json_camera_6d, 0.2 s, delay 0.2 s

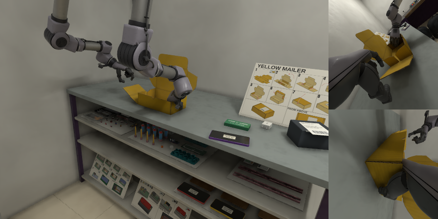R 83 -12 1173, 44 50 75, -77 -22 60, 6, tips 14 37 123, 21 57 123, 5 57 124, -12 57 122, -30 57 109. L -225 -178 1343, 36 87 34, -89 20 42, 33, tips 15 -13 112, 24 -80 112, 5 -43 74, -11 -40 67, -27 -38 59. Base. Camera 406, 3 -94 -34
{"right": {"position": [0.083, -0.012, 1.173], "rotation": [-0.460, 0.838, -0.292, -0.772, -0.215, 0.598], "gripper": 0.006, "thumb": [0.014, 0.037, 0.123], "index": [0.021, 0.057, 0.123], "middle": [0.005, 0.057, 0.124], "ring": [-0.012, 0.057, 0.122], "little": [-0.030, 0.057, 0.109]}, "left": {"position": [-0.225, -0.178, 1.343], "rotation": [-0.300, 0.451, -0.841, -0.885, 0.197, 0.422], "gripper": 0.033, "thumb": [0.015, -0.013, 0.112], "index": [0.024, -0.080, 0.112], "middle": [0.005, -0.043, 0.074], "ring": [-0.011, -0.040, 0.067], "little": [-0.027, -0.038, 0.059]}, "base": [0.000, 0.000, 0.000]}

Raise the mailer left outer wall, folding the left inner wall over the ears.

{"right": {"position": [0.082, 0.000, 1.175], "rotation": [-0.431, 0.861, -0.268, -0.783, -0.210, 0.586], "gripper": 0.000, "thumb": [0.016, 0.046, 0.120], "index": [0.021, 0.056, 0.123], "middle": [0.005, 0.056, 0.124], "ring": [-0.012, 0.056, 0.121], "little": [-0.030, 0.055, 0.109]}, "left": {"position": [-0.229, -0.176, 1.345], "rotation": [-0.310, 0.460, -0.832, -0.884, 0.183, 0.431], "gripper": 0.036, "thumb": [0.015, -0.010, 0.117], "index": [0.024, -0.085, 0.119], "middle": [0.005, -0.044, 0.082], "ring": [-0.011, -0.039, 0.069], "little": [-0.027, -0.038, 0.060]}, "base": [0.000, 0.000, 0.000]}
